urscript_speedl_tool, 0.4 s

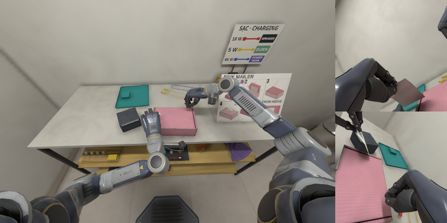R 123 451 472, -16 98 9, -85 -18 50, 0, tips 15 42 124, 21 51 126, 4 50 125, -12 51 121, -27 53 109. L -72 416 369, -23 50 84, 8 86 -50, 0, tips 15 -41 124, 22 -51 126, 4 -52 125, -13 -47 121, -27 -49 109. Base. Camera 590, 0 73 69, 100 0 0

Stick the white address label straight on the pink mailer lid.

speedl(in_tool([0.000, 0.000, 0.000, 0.00, 0.00, 0.00]), a=5) # right
rq_move(255) # right
set_thumb([-0.001, -0.006, 0.002]) # right
set_index([0.001, 0.002, 0.000]) # right
set_middle([0.000, 0.000, 0.000]) # right
set_ring([0.000, 0.000, 0.000]) # right
set_little([0.000, 0.000, 0.000]) # right
speedl(in_tool([0.227, -0.010, 0.002, 0.01, 0.32, 0.31]), a=5) # left
rq_move(255) # left
set_thumb([0.000, 0.000, 0.000]) # left
set_index([0.000, 0.000, 0.000]) # left
set_middle([0.000, 0.000, 0.000]) # left
set_ring([0.000, 0.000, 0.000]) # left
set_little([0.000, 0.000, 0.000]) # left
set_base([0.000, 0.000, 0.000])
